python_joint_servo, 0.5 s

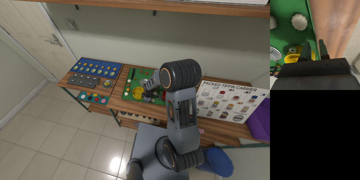R joints -29 35 121 -1 24 114, 395 181 46, 1 0 -100, -100 -9 -1, 26. Torso joints 547. Base. Head 14 55. Camera 9 185 744, 55 14 -82, 25 -97 0
arm.servo_j([-0.498, 0.611, 2.110, -0.013, 0.414, 1.995])
arm.gripper.move(0.026)
torso.move(0.547)
base.move(0.000, 0.000, 0.000)
head.move(0.253, 0.968)

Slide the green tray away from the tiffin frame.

arm.servo_j([-0.502, 0.693, 2.097, -0.016, 0.342, 2.002])
